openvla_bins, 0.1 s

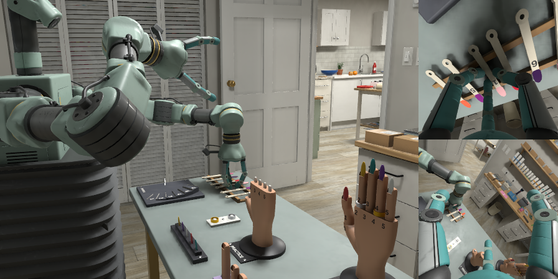R -22 -172 898, 65 12 75, 75 -1 -66, 142, tips 0 -82 147, 71 41 147, -71 41 147. L 80 155 1243, 3 98 22, -37 -19 91, 16, tips 0 18 147, 13 -8 148, -13 -8 148. Base. Camera 1201, -3 -98 -21

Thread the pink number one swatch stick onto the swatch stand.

128 128 128 128 128 128 255 128 128 128 128 128 128 128 128 128 128 127 128 128 128 128 21 128 128 129 128 128 128 128 128 128 128 128 128
